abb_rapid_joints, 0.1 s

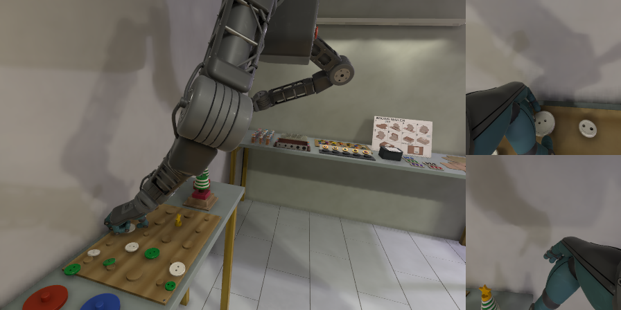R joints -65 22 20 130 93 -20 -32, 259 -304 266, 31 52 -79, 95 -20 24, 96, tips 15 -12 123, 21 106 124, 4 106 125, -13 107 122. L joints -2 38 -52 82 -31 -35 121, 382 243 5, 17 -30 -94, -87 -49 0, 31, tips 16 -15 108, 16 -79 109, 6 -43 74, -10 -40 66. Torso joints 767. Base. Camera -83 799 479, 24 -92 -30, -96 -27 7
T_ROB_R: MoveAbsJ [-65.2,21.8,20.1,129.6,92.6,-20.1,-32.0], vmax, fine, tool0;
T_ROB_R: g_MoveTo 96.0;
T_ROB_R: Set_thumb [14.9,-12.0,123.1];
T_ROB_R: Set_index [21.1,105.7,124.2];
T_ROB_R: Set_middle [3.9,106.3,125.3];
T_ROB_R: Set_ring [-12.5,106.7,121.6];
T_ROB_L: MoveAbsJ [-2.1,37.8,-52.2,81.8,-30.7,-35.3,121.4], vmax, fine, tool0;
T_ROB_L: g_MoveTo 30.9;
T_ROB_L: Set_thumb [16.0,-15.2,107.7];
T_ROB_L: Set_index [15.6,-78.9,108.7];
T_ROB_L: Set_middle [6.1,-43.3,74.2];
T_ROB_L: Set_ring [-10.0,-40.3,65.8];
Set_torso [767.3];
Set_base [0.0,0.0,0.0];

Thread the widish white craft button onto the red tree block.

T_ROB_R: MoveAbsJ [-65.2,21.9,20.1,129.6,92.6,-20.1,-31.9], vmax, fine, tool0;
T_ROB_L: g_MoveTo 26.2;
T_ROB_L: Set_thumb [16.0,-19.2,106.7];
T_ROB_L: Set_index [16.6,-72.9,107.7];
T_ROB_L: Set_middle [6.1,-43.3,74.3];
T_ROB_L: Set_ring [-10.0,-40.2,65.6];
Set_base [0.0,-0.1,0.0];
